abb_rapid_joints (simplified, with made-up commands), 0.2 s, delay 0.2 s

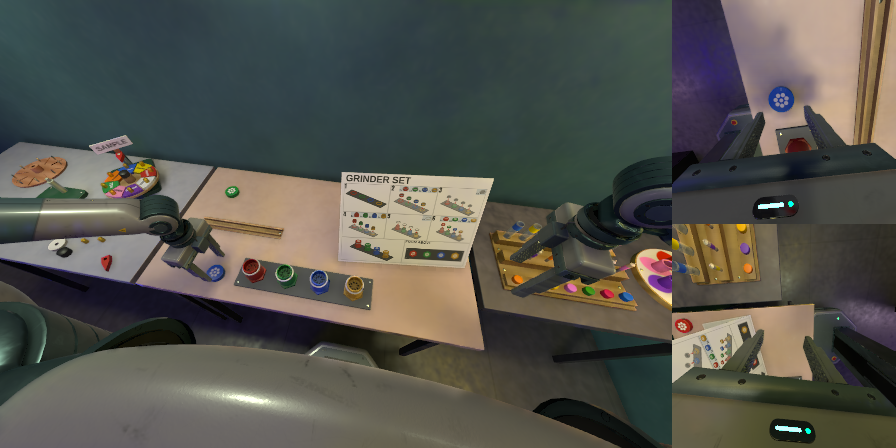R joints 93 75 -94 141 -91 88 -12, 383 -351 1052, 0 0 -100, -98 21 0, 74. L joints 85 83 -122 129 -116 62 -37, 348 443 868, 0 -1 -100, 100 -1 0, 74. Torso joints 804. Base. Head 10 55. Camera 124 13 1518, 56 10 -82, 17 -98 0
T_ROB_R: MoveAbsJ [92.5,74.9,-94.4,140.7,-91.1,88.2,-12.1], v10, fine, tool0;
T_ROB_R: g_MoveTo 74.3;
T_ROB_L: MoveAbsJ [85.2,83.0,-122.4,129.5,-115.8,62.4,-37.3], v10, fine, tool0;
T_ROB_L: g_MoveTo 73.7;
Set_torso [803.7];
Set_base [0.0,0.0,0.0];
Set_head [10.0,55.0];

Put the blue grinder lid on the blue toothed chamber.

T_ROB_L: MoveAbsJ [81.7,83.0,-123.6,125.3,-118.2,57.6,-39.4], v100, fine, tool0;
Set_base [0.0,-0.1,0.0];
